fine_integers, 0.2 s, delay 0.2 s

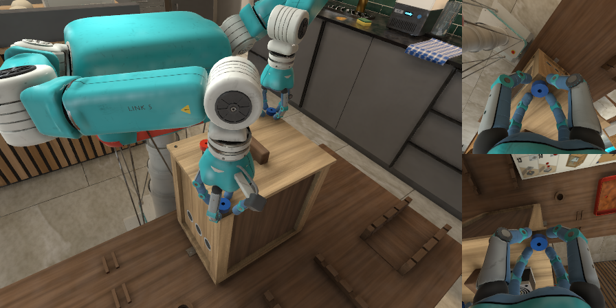R 536 -63 285, 0 -1 -100, -79 -61 1, 35, tips 0 -24 123, 24 0 123, 0 24 123, -24 0 123. L 329 207 283, 0 0 -100, 8 100 0, 36, tips 0 25 123, 24 0 123, 0 -24 123, -25 0 123. Base. Camera 769 -221 650, -61 43 -66, 52 85 7
53580,-6346,28489,28101,-13776,107,3546,0,-2444,12294,2440,0,12274,0,2441,12290,-2411,0,12263,32890,20705,28345,1260,31344,-34,3552,0,2452,12281,2427,0,12296,0,-2440,12320,-2475,0,12305,0,0,0

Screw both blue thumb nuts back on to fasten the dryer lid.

53588,-6352,28497,28075,-13843,104,2598,0,-1869,12295,2040,0,12274,0,2041,12290,-2011,0,12263,32991,20726,28328,1426,31346,-37,2592,0,2053,12281,1874,0,12298,0,-1940,12320,-1975,0,12305,13,-2,5
